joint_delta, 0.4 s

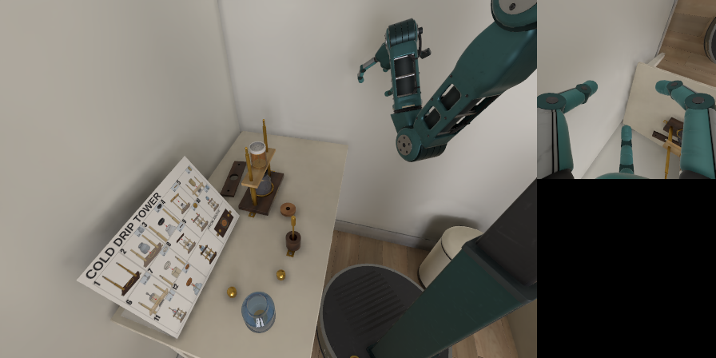R joints 8 11 134 -33 -87 -141, 488 -135 1092, 45 -15 -88, -45 82 -37, 95, tips 0 -56 153, 49 28 153, -48 28 152. Torso joints 768. Base. Camera -168 507 1474, 68 -22 -70, -37 -93 -7

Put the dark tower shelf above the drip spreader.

R496499502496498501501t500500500i500500500m500500500 B590511641
